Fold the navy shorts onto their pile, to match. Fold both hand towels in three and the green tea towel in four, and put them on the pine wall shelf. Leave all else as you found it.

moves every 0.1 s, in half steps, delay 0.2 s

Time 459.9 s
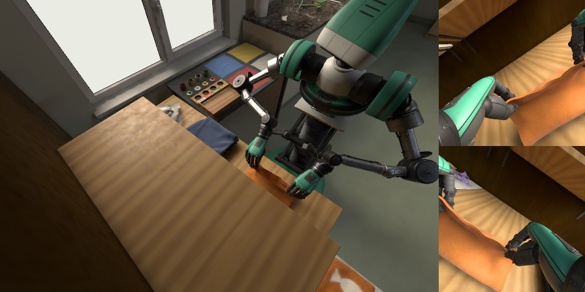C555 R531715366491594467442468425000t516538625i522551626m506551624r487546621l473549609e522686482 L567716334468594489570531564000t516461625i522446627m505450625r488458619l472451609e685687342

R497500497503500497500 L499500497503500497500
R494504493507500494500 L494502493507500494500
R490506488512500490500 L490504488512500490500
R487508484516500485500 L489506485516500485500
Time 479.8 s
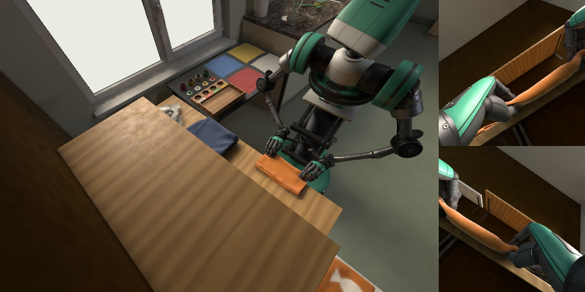C555 R559736393449529419489405472003t516535625i521552626m504553627r487547622l472548609e560705510 L592736363423530443527595514003t516465625i522448626m507447627r487454621l472451609e709705384

R500442500497500503500 L502444501497500503500r501504498
R500440500497498503500 L500440500
R498440499 L498438499497500503500
R498438499497500503500 L499438497
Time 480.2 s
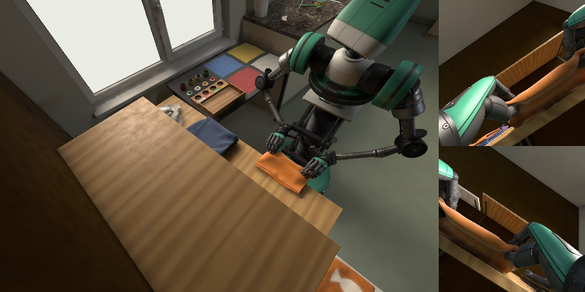C555 R560726393448527419491404474003t516535625i521552626m504553627r488545621l472548609e558702513 L592726363423527442525596512003t516465625i522448626m507447627r488454621l472451609e713702383

R499440497e483484504 L499440497497500503500
R499440497497500501500 L499442497
R497442497497500501500 L497442497
R495444496 L495442496499500502500
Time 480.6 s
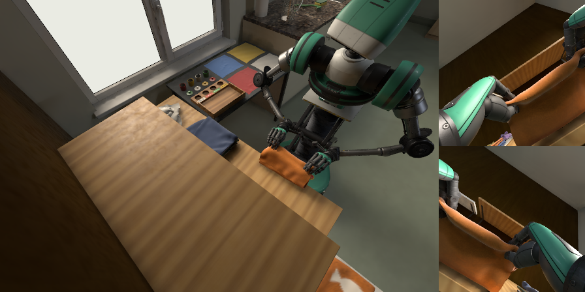C555 R559712393448525418492403475003t516535625i521552626m504553627r488545621l472548609e555699514 L592712362423525442524597510003t516465625i522448626m507447627r488455621l472451609e715699381

R492444493 L494444493
R489444489 L492444488
R486444486 L486446486
R485446484 L483444483
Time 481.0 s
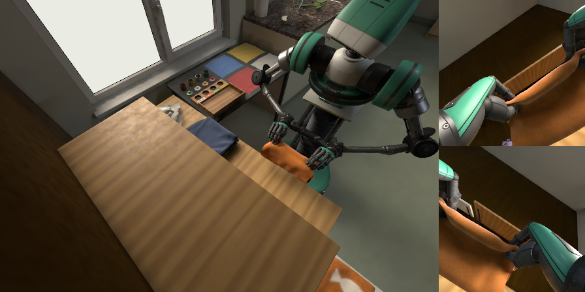C555 R558700391448524418492403476003t516535625i521552626m504553627r488545621l472548609e552697515 L591701361422525442523597510003t516465625i522448626m507447627r488455621l472451609e716697379

R482448480 L482446480
R481448478 L481446478
R479448477 L479448477
R477446476 L478446475
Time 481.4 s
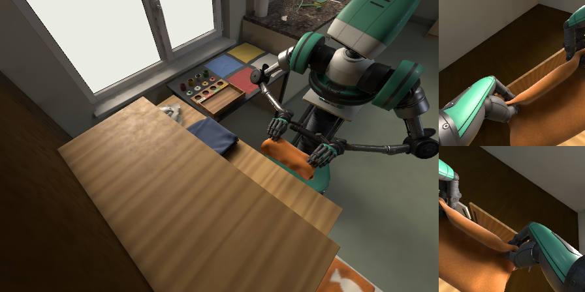C555 R554691388448524418492403476002t516535625i521552626m504553627r488545621l472548609e550696513 L587691358422525442523597510003t516465625i522448626m507447627r488455621l472451609e714697377

R478448475 L478446475
R477446476e481490478 L479446477
R479448477e479490477 L479448477
R480448480 L479446477
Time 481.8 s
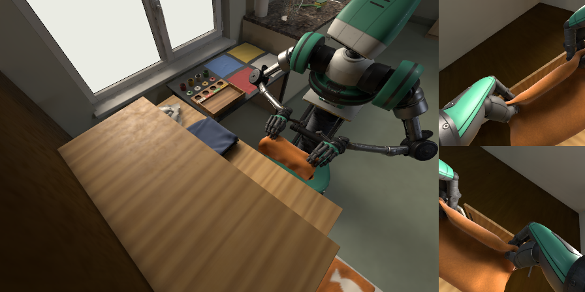C555 R550680382448524418492403476002t516535625i521552626m504553627r488545621l472548609e547695509 L583681352423525442523597510003t516465625i522448626m507447627r488455621l472451609e710698374

R482448478 L481446478
R482446480502498501500 L484444481
R483444483 L485444484
R483444483 L485444484501500498500
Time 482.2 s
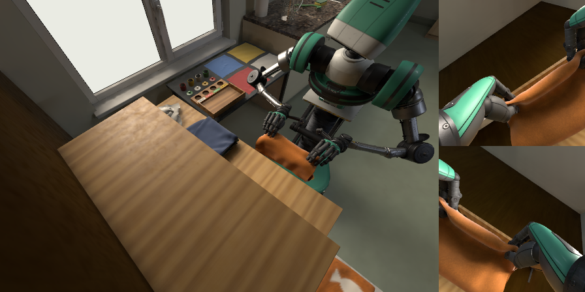C555 R545670378448524418492403476002t516535625i521552626m504553627r488545621l472548609e544693503 L578670348423525442523597510003t516465625i522448626m507447627r488455621l472451609e704698370

R485446484501500498500 L483444483503500499500
R483446483e479480471 L484444481503500499500e471476464
R485444484503500499500 L483444483503500499500
R485444484503500499500 L485442484
